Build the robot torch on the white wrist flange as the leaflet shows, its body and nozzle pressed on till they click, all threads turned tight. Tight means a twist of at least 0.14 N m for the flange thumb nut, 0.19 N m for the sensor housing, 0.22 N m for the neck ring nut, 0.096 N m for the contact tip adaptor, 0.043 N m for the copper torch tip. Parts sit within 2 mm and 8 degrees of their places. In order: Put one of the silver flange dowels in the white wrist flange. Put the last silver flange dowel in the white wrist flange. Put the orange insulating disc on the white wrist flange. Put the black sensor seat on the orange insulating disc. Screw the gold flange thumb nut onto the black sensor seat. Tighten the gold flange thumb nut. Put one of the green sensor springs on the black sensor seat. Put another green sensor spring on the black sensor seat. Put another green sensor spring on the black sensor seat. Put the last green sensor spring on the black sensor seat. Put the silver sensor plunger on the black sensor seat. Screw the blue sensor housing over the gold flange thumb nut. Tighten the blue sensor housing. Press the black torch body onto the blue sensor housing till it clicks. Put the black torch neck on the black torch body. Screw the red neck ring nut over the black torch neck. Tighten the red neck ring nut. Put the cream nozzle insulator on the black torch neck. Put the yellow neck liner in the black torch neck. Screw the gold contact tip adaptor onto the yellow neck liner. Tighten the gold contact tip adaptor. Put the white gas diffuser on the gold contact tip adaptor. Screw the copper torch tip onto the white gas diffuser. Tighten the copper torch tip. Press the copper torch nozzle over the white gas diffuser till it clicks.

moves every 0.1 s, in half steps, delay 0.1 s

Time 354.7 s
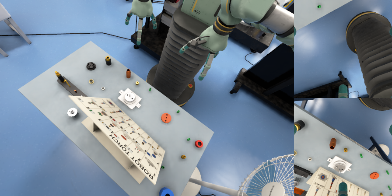C565 R504624397500600500583500444142t500418647i571541647m429541647e465585451 L565610343500600500417500556142t500582647i571459647m429459647e632563325

R502498502 L502498502
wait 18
B503500499
B511501497
B521502495
B532503492
B540503490
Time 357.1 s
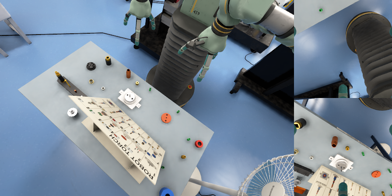C565 R501624394500600500582500443142t500418647i571541647m429541647e463585449 L562610339500600500418500557142t500582647i571459647m429459647e629563321

B546503488
B549503488
B549504488
B546504488
B541503489
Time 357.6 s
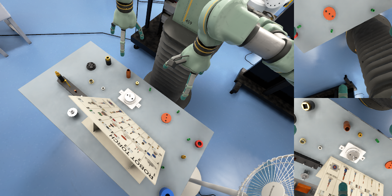C565 R488625378500600500580500440142t500418647i571541647m429541647e452585434 L546610321500600500420500560142t500582647i571459647m429459647e612563300

B533502492
B523502495
B513501497
hold
hold
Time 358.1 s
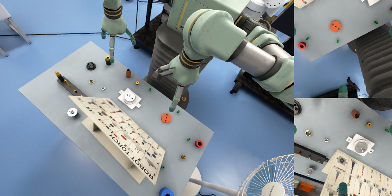C565 R478625368500600500578500438142t500418647i571541647m429541647e444585426 L535610309500600500422500562142t500582647i571459647m429459647e601562287

hold
hold
hold
R493504495500498500500t500505500i496498500m504498500 L500500498t500495500i495503500m505503500
R489508495500496500500t500512500i490494500m510494500 Lt500488500i489506500m511506500
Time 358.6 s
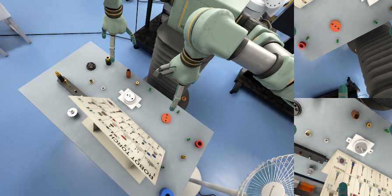C565 R478624368500600500578500437142t500418647i571541647m429541647e444585426 L535610310500600500422500562142t500582647i571459647m429459647e600563287

R483512492500494500500i490494500m510494500 Lt500488500i490506500m510506500
R476514487500494500500t500510499i491495499m509495499 Lt500490500i491505500m509505500
R469518482500492500500t500506500i491495500m509495500 Lt500494500i490506500m509506500
R465520478500492500500t500505500i490495500m510495500 Lt500495500i490506500m510506500
R462522475500490500500t500505500i490494500m510494500 L502498500t500495500i490506500m510506500
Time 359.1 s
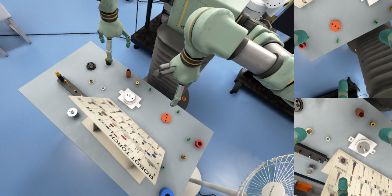C565 R474627366501600500581500441115t500433647i556532647m444532647e443586426 L535610310500600500422500562114t500566647i555468647m444468647e600562287

R462524473500490502500t500506500i490494500m510494500 Lt500494500i490506500m510505500
R462524471498488502500t500507500i490494500m510494500 Lt500493500i490506500m510505500
R460522469498488502500t500508500i490494500m510494500 Lt500492500i490506500m510506500
R460522469498488500500t500509500i490494500m510494500 Lt500491500i491505500m509505500
R459522467500488500500t500509500i490494500m510494500 Lt500491500i496502500m504503500
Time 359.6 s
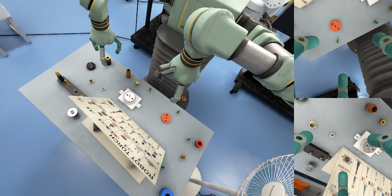C565 R466632360500600500585500447085t500443647i541524647m459524647e443588425 L535610310500600500422500562085t500557647i541476647m459476647e600562287

R461524467500490500500t500509500i490494500m510494500 Lt500491500i497502500m504502500
R461524467500490502500t500509500i489494500m511494500 Lt500491500
R461524467500490502500t500512500i489494500m511494500 Lt500497500i493504499m506504499
R461524467500488502500t500512500i489494500m511494500 Lt500488498i482510495m518510495
R461524467498488500500t500512500i489494500m511494500 Lt500497499i496502499m503502499
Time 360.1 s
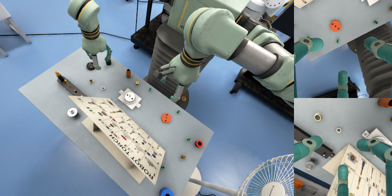C565 R459637354500600501588500452056t500456647i528516647m472516647e444589422 L535610310500600500422500562070t500545647i536479647m464479647e600562287

R461524467498488500500t500512500i495497500m505497500 Lt500498500i505497501m496497501
R461524467498488500500t500512500i495497500m505497500
R462526469500488502500t500513500i496498500m504498500
R464526468500488502500t500503499i494496498m506496498
R466528468500488502500t500512495i482489491m518489491
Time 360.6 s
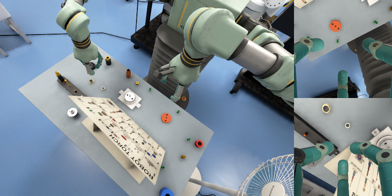C565 R450642347501600500592500460026t500477647i517510647m483510647e445591418 L535610310500600500422500562067t500542647i536479647m465479647e600562287

R463528466498490500500t500502499i497498499m503498499 Lm499500500
R466530468498490500500t500511497i490494495m510494495
R466530468498490500500t500497503i509505504m491505504
R466532470500488502500t500499502
R468532468500488502500
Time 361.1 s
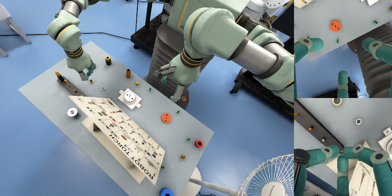C565 R443649341501600500594499467009t500484645i510505644m490505644e446593412 L535610310500600500422500562068t500542647i536479647m464479647e600562287

R468534470500488502500
R470536470500488500500
R472538473500488500500
R475540475498490500500
R477540477498490502500
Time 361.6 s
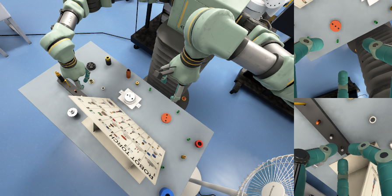C565 R436656335501600501597500475021t500482647i516509646m484509646e449596405 L535610310500600500422500562068t500542647i536479647m464479647e600562287

R479540481498490502500
R482538482500490502500
R486538486500490500500
R489536489500492500500
R491534491498492500500
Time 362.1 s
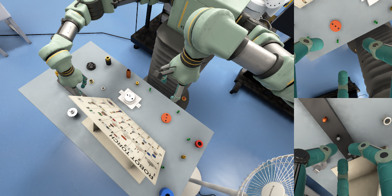C565 R432664331500600501598500481021t500482647i516509646m484509646e451601399 L535610310500600500422500562068t500542647i536479647m464479647e600562287

R495532495
R498530496500494502500
R500526498500494502500
R500522500
R500520500500496500500
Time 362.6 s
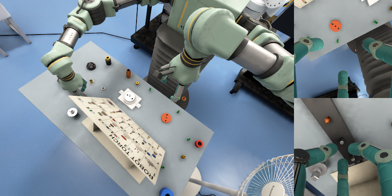C565 R431671329500600500599500485021t500482647i516509646m484509646e453604397 L535610310500600500422500562068t500542647i536479647m464479647e600562287

hold
R502506502500498500500
hold
hold
hold
hold
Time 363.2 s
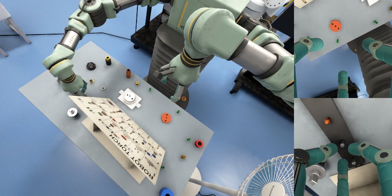C565 R431673329500600501599500487021t500482647i516509646m484509646e453606396 L535610310500600500422500562068t500542647i536479647m464479647e600562287

hold
R502494504
R504494503 L504496503
hold
R504494503
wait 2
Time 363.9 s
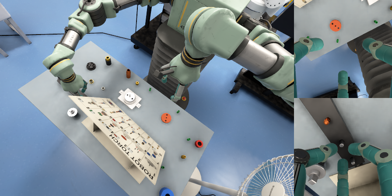C565 R431673330500600501599500487021t500482647i516509646m484509646e453606396 L535610310500600500422500562068t500542647i536479647m464479647e601562287

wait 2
R502500502
R500506500
R500510500
R500512500
R500512500
R500512500
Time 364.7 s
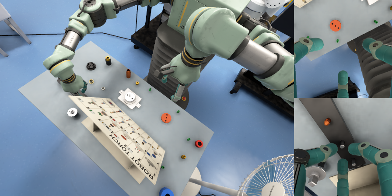C565 R430674329500600501599500487021t500482647i516509646m484509646e454606396 L535610310500600500422500562068t500542647i536479647m464479647e601562287

R502512502
R502512502
R502512502
R502512502
R502512502
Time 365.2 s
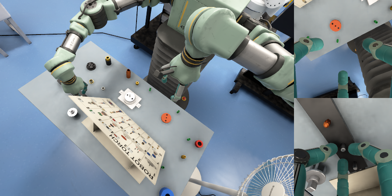C565 R430677329500600501599500487021t500482647i516509646m484509646e454608395 L535610310500600500422500562068t500542647i536479647m464479647e601562287

R502512502
R502512502
R502512502
R504512501
R504512501
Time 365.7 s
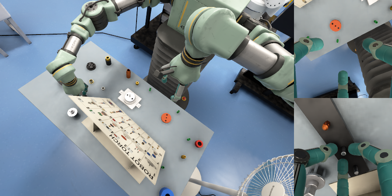C565 R430680329500600501599500487021t500482647i516509646m484509646e455610395 L535610310500600500422500562068t500542647i536479647m464479647e601562287

R504512503
R502512504498500500500
R502508504
R502496502500500500500
hold
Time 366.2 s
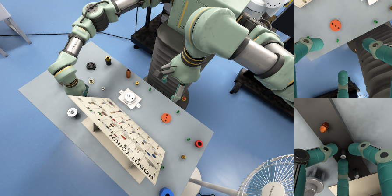C565 R430682329500600500599500487020t500482646i516509646m484509646e455611395 L535610310500600500422500562068t500542647i536479647m464479647e601562287

R502496502
hold
hold
Rt500499501m500501501
Rt500504500i496498500m504498500
Rt500505500
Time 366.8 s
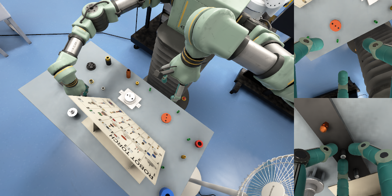C565 R430682329500600500599500487021t500482647i516509646m484509646e455611394 L535610310500600500422500562068t500542647i536479647m464479647e601562287

Rt500506500i496498500m505497500
Rt500505500i496498500m504498500
Rt500505500i496498500m504498500
Rt500505500i496498500m505497500
Rt500505500i496498500
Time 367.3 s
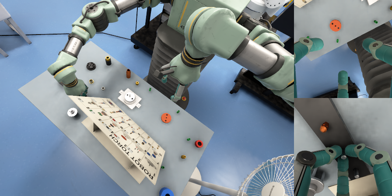C565 R430682329500600500599500487007t500490647i511506647m490506647e455611395 L535610310500600500422500562068t500542647i536479647m464479647e601562287

Rt500501499i498499499m502499499
Rt500504497i494496496m506497496
Rt500508495i490494493m510494493
Rt500509495i489494493m511494493
hold
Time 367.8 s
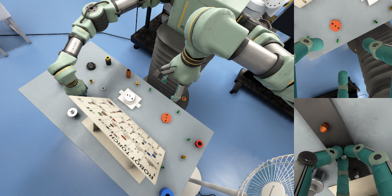C565 R430682329500600500599500487003t500491646i509505646m492505646e455611395 L535610310500600500422500562068t500542647i536479647m464479647e601562287

Rm510495494
hold
hold
R504476503
R511456507498504500500
R536440515498510500500
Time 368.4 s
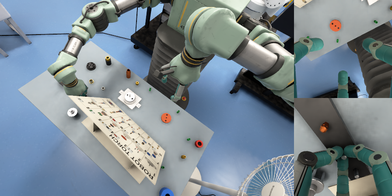C565 R430682329500600500599500487003t500492646i509505646m492504646e455611395 L535610310500600500422500562068t500542647i536479647m464479647e601562287

R570436527500520500500
R599440535500526500500
R620448539500532500500
R632456537500534500500
R639462532502534498500
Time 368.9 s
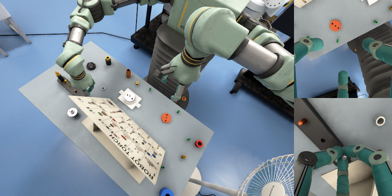C565 R442671333499600500597500475003t500492646i509505646m492504646e450606404 L535610310500600500422500562068t500542647i536479647m464479647e601562287

R643466526502534498500
R644468520502534498500
R643472512500534500500
R640478504500532500500
R628486493500530500500
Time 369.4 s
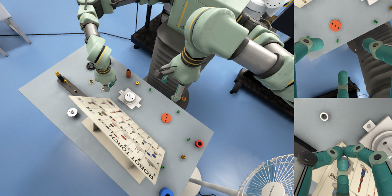C565 R469665338500600500589500454003t500492646i509505646m492504646e449606405 L535610310500600500422500562068t500542647i536479647m464479647e601562287

R613496487500526498500
R585512485500522498500
R559524486500516498500
R533524492
R516514496
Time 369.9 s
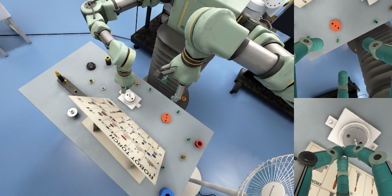C565 R489665335500600500580500440003t500492646i509505646m492504646e454610396 L535610310500600500422500562068t500542647i536479647m464479647e601562287

R506504499500502500500
hold
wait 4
R500498500
hold
hold
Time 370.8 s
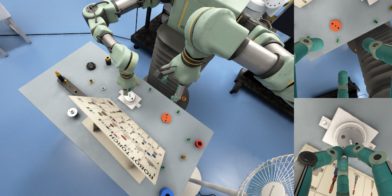C565 R491667334500600500578500438003t500492646i509505646m492504646e455612395 L535610310500600500422500562068t500542647i536479647m464479647e601562287

R500498502
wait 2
R501498504i490494494m511496494
R501500508
R501502508
R501506508
R502508504
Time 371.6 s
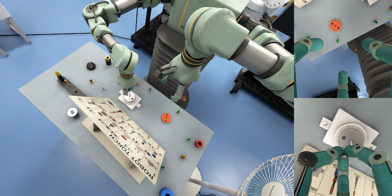C565 R491668335500600500578500438003t500492646i509505646m492505646e455612395 L535610310500600500422500562068t500542647i536479647m464479647e601562287

R502512504
R502512502
R502512502
R500512502
R502512502
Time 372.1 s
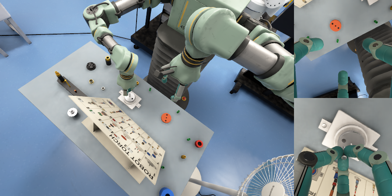C565 R491670335500600500578500438003t500492646i509505646m492505646e455614396 L535610310500600500422500562068t500542647i536479647m464479647e601562287

R500514502
R500514502
R500514502
R502512502
R502512502
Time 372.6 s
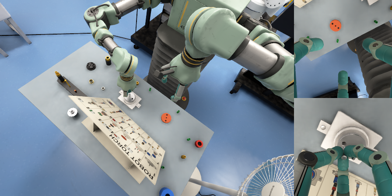C565 R491673335500600500578500438003t500492646i509505646m492505646e455616396 L535610310500600500422500562068t500542647i536479647m464479647e601562287

R502512502
R500512502
R500512502
R500512502
R500514502
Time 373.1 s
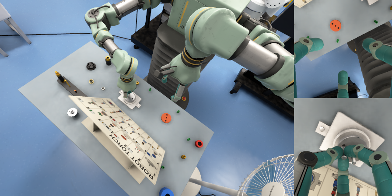C565 R491676335500600500578500438003t500492646i509505646m492505646e456618396 L535610310500600500422500562068t500542647i536479647m464479647e601562287

R502514502
R502512502
R502512502
R500510502
R500508502
